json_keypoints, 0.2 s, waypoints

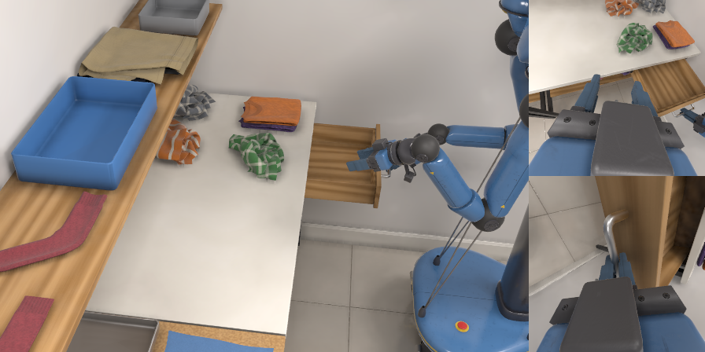R 396 -224 675, 70 0 -71, 71 0 70, 12. L 530 169 975, 77 -36 -53, -43 -90 0, 59. Base. Camera 616 1696 2083, 10 -78 -62, -99 -13 2
{"right": {"points": [312.1, -223.3, 760.7, 384.9, -223.6, 664.1, 407.5, -223.7, 686.3]}, "left": {"points": [437.8, 212.7, 1038.9, 512.8, 133.7, 975.0, 546.6, 205.1, 975.2]}, "base": [0.0, 0.0, 0.000]}

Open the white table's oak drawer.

{"right": {"points": [290.1, -222.8, 761.6, 366.0, -222.5, 668.1, 380.4, -222.5, 681.9]}, "left": {"points": [437.1, 213.1, 1039.4, 512.2, 134.1, 975.5, 546.0, 205.5, 975.8]}, "base": [0.0, 0.3, 0.001]}
